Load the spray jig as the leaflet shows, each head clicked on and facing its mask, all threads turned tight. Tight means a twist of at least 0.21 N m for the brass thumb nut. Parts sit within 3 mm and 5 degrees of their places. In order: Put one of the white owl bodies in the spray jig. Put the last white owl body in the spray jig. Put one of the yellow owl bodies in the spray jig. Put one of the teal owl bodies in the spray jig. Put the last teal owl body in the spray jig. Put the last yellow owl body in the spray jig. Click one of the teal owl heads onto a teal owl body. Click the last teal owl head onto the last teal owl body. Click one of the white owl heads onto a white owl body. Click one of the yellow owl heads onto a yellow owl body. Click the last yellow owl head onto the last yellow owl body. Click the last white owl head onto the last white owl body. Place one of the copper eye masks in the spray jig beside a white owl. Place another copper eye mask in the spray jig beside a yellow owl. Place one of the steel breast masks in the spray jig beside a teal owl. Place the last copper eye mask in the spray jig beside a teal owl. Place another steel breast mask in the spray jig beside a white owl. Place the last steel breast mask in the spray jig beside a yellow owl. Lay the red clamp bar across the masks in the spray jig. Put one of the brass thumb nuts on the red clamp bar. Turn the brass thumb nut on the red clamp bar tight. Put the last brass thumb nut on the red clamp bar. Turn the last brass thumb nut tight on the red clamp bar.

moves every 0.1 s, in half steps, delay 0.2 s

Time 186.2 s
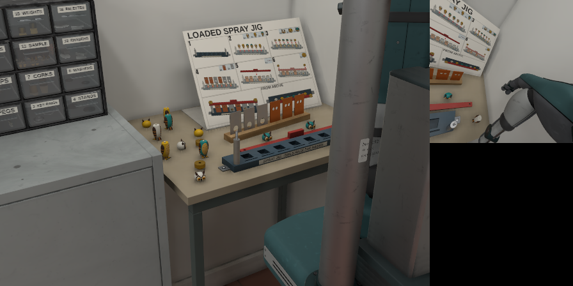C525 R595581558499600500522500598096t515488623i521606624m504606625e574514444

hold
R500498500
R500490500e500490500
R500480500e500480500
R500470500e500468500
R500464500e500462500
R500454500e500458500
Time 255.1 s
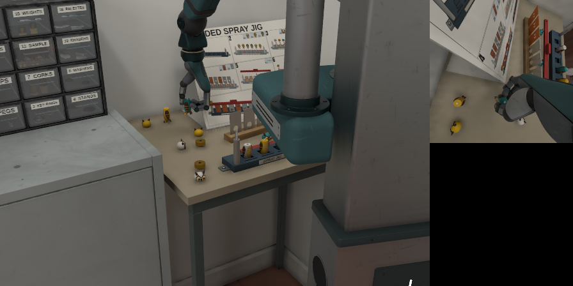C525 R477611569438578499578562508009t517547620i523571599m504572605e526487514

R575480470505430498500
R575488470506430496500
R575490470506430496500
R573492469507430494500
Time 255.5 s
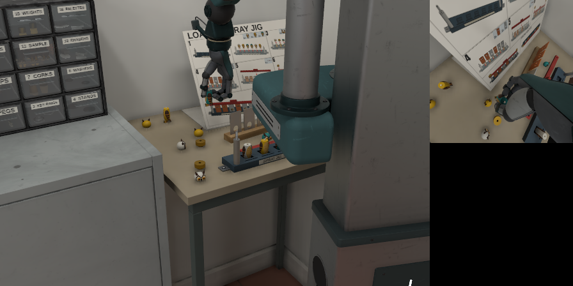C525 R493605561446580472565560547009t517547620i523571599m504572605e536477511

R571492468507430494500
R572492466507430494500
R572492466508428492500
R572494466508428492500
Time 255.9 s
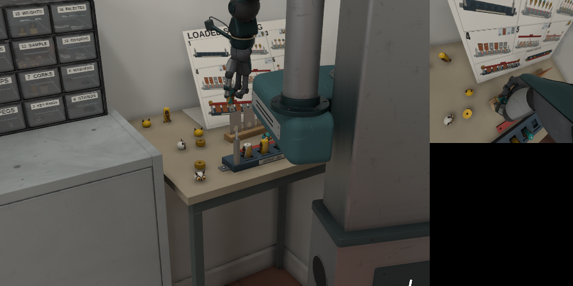C525 R509604554468583455535555576009t517547620i523571599m504572605e543472508

R572500466506430492500
R571510464507430490500
R571524464507430490500
R571540464509430489500
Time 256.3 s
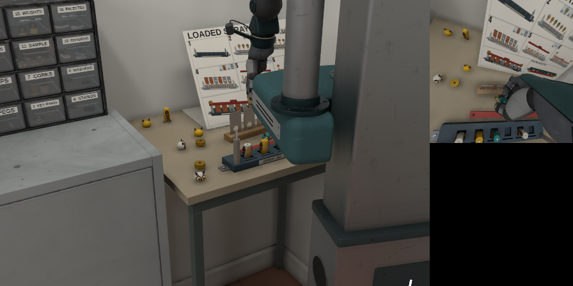C525 R525603547497587450495549587009t517547620i523571599m504572605e549468506

R572556462508430488500
R572562462508430488500
R569562463508436488500
R555548470507450490500
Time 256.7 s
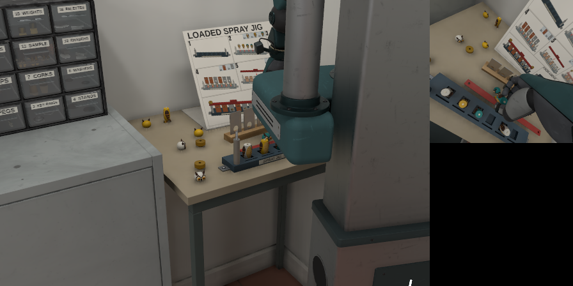C525 R541613539526588462457546577009t517547620i523571599m504572605e552471511

R540534478503464493500
R522516490502482495500
R509506495501494498500
hold
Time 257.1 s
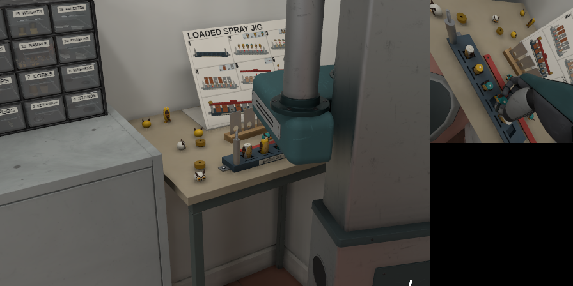C525 R552622534542587476437547561009t517547620i523571599m504572605e554475516

hold
R502504501502502501500
R504508500506502501500
R503510499
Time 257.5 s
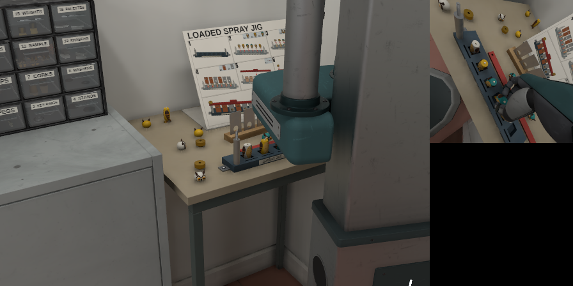C525 R552622534543588477436547561009t517547620i523571599m504572605e554475517

R501508498
R501506498
hold
R502502496
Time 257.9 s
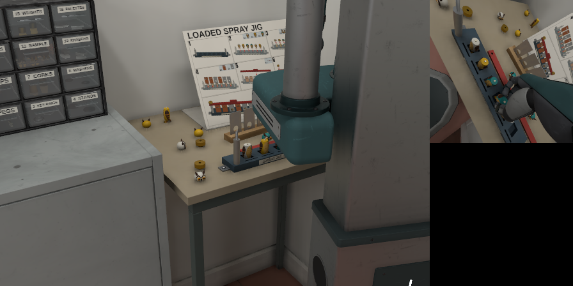C525 R552624534542588479436545563009t517547620i523571599m504572605e554477518

R502500496
R503502499496500498500
R501502503492500499500
R499504506486502496500
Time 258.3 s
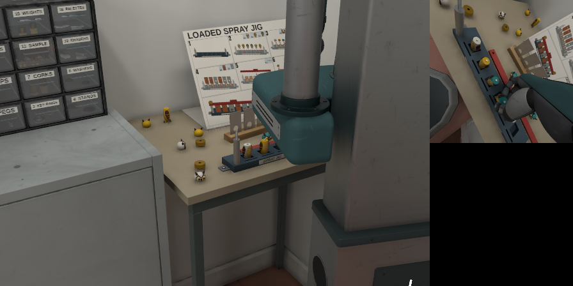C525 R553624533542588479436545563009t517547620i523571599m504572605e554477518

R497508507482500496500
R497510512478500495500
R497510512478500495500
R499506508484500497500
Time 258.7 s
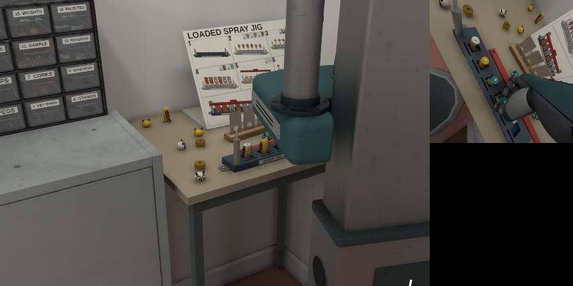C525 R553625534544585471437552559009t517548620i523571599m504572605e554478520

R498502504
R499500502500500500500
hold
hold
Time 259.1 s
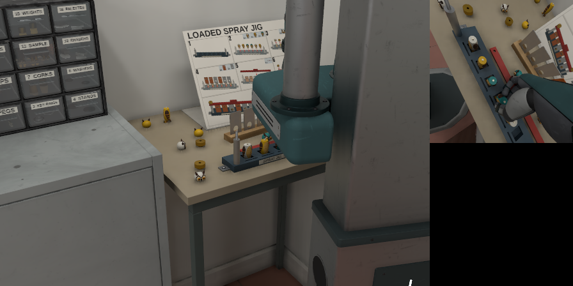C525 R552626536546580462439559552009t517548620i523571599m504572605e553481522

Rt498490504i500499500
Rt501490503
Rt502490504
Rt501491502i500501500
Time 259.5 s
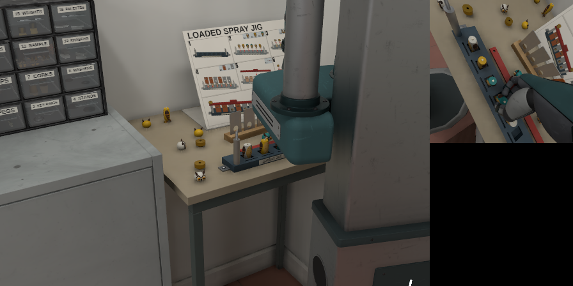C525 R552626536546581463439559552010t517547620i523570599m504572605e553481522

Rt498492502
Rm500501500
Rt498495500
hold
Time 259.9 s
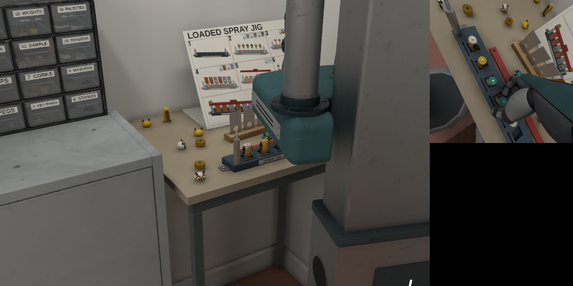C525 R552626536546581463439559552023t517533624i523571599m504571605e553481522

Rt499499500
hold
hold
R497482501
R494464504
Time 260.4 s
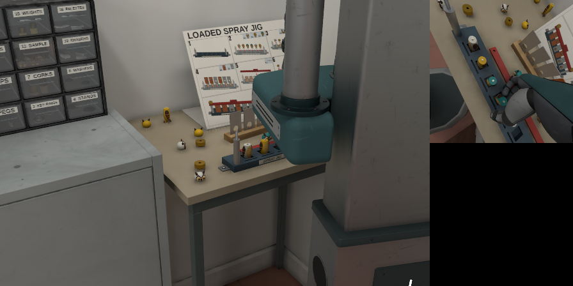C525 R552626536546581463439559552027t515530624i523571599m504572605e553481522

R485452509500508500500
R475452517500520500500
R455458533500540500500
R434464545497558501500
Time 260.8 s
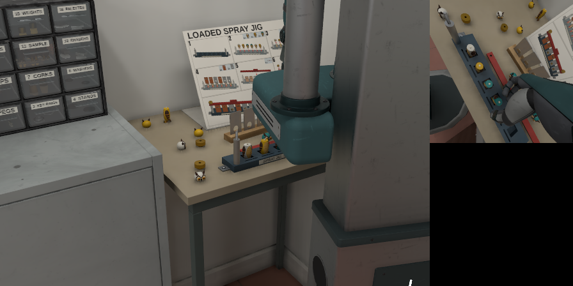C525 R549618537543581460442559556027t515530625i523571599m504572605e553475516

R423466551497570501500
R420466552499574502500
R423470551499574502500
R423474551499574502500
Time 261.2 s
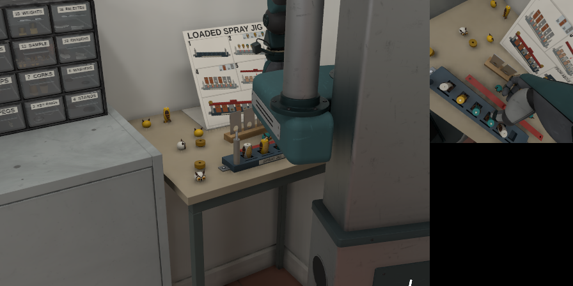C525 R533610547520581444473559576027t515530625i523571599m504572605e549474514

R422478548500574500500
R422478548500576500500
R422480547500576500500
R422482547502574501500
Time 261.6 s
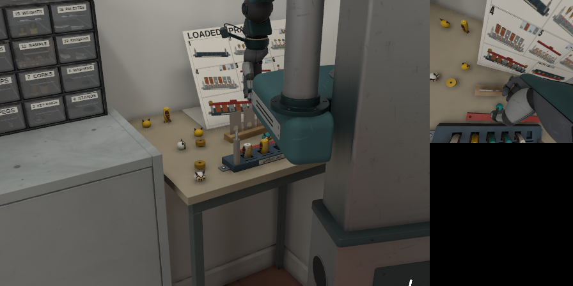C525 R516605557488580441515560579027t515530625i523571599m504572605e543476514

R420482548502574501500
R421482546500574500500
R420482543500574500500
R420482543500574500500
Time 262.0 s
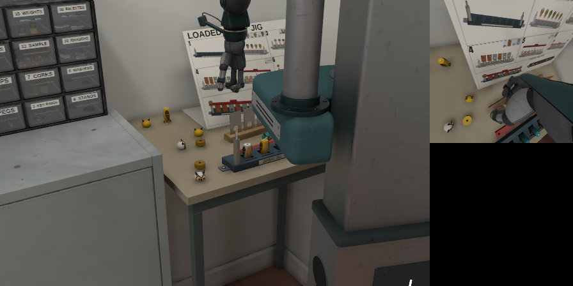C525 R500602566463580453549560563027t515530625i523571599m504572605e539479515

R418482542502576501500
R417482544500576500500
R416482541500574500500
R415482543500574500500
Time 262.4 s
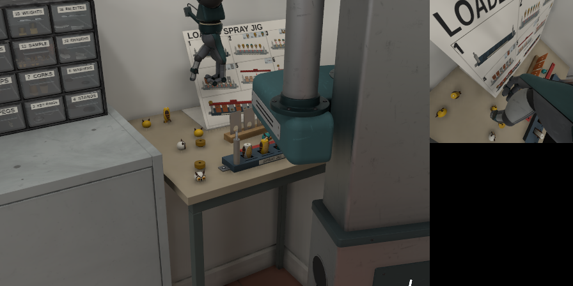C525 R481598577443580482576560524027t515530625i523571599m504572605e529486516

R416486541502574501500
R419494540502572501500
R433522534500560500500
R452554525500544500500
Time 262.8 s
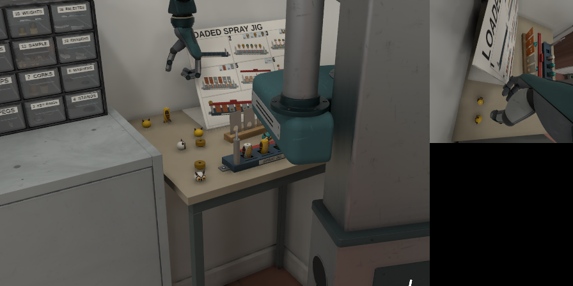C525 R463595587441580513578560482027t515530625i523571599m504572605e520498518

R474584515502524501500
R490598507
R500588500
R500562500
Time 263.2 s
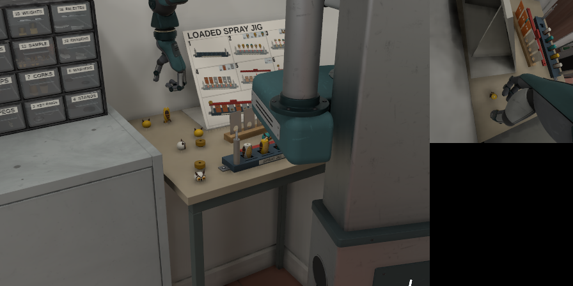C525 R456610591446580525573560466027t515530625i523571599m504572605e515515522

R500532500
hold
hold
hold
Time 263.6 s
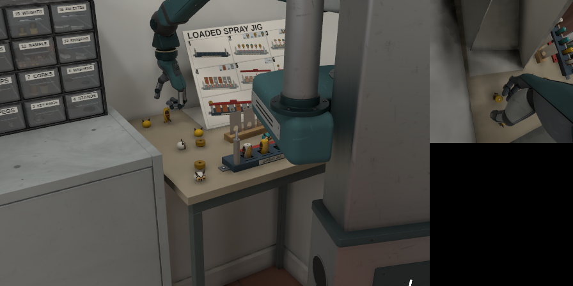C525 R456619591445580525573560467026t515530625i523571599m504572605e514520523

R503512499500502500500
R503526499
R502534501500504500500
R501532503500504500500
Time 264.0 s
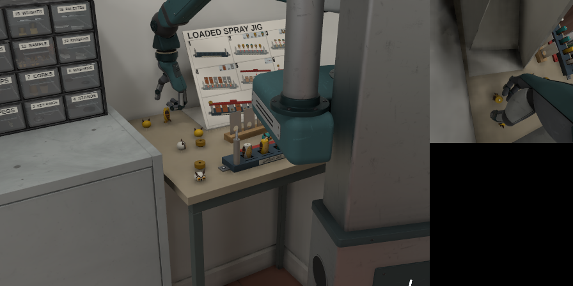C525 R457621590446580526572560466026t515530625i523571599m504572605e514522523

R499530502
R497522501
R498514499
hold
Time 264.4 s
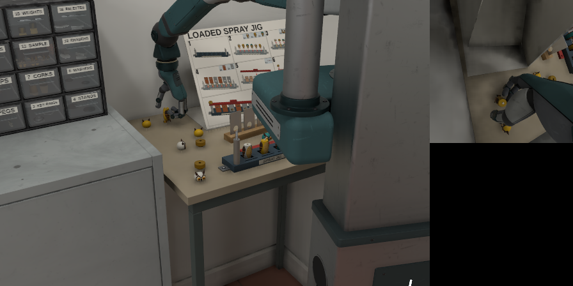C525 R456628591446580526572560465026t515530625i523571599m504572605e513527523

hold
hold
Rt500507499
Rt500510498
Rt501510497
